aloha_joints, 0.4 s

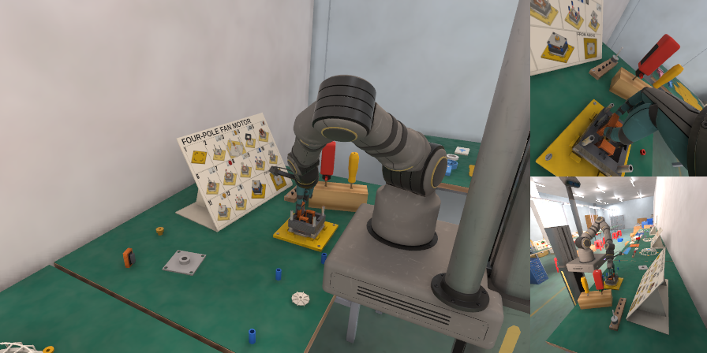R joints -71 55 -73 143 44 19 60, 346 -120 91, 15 -1 -99, -2 -100 1, 12, tips 14 22 104, 13 55 105, 6 38 53. Torso joints 591. Base. Camera 10 740 577, 43 -81 -40, -88 -48 1
[-1.238, 0.959, -1.280, 2.491, 0.774, 0.340, 1.051, 0.15, 0.014, 0.022, 0.104, 0.013, 0.055, 0.105, 0.006, 0.038, 0.053, 0.591, 0.000, 0.000, 0.000]

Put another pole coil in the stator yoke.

[-1.209, 0.955, -1.248, 2.483, 0.786, 0.320, 1.047, 0.00, 0.015, 0.035, 0.101, 0.015, 0.042, 0.101, 0.006, 0.038, 0.053, 0.591, 0.000, 0.000, 0.000]
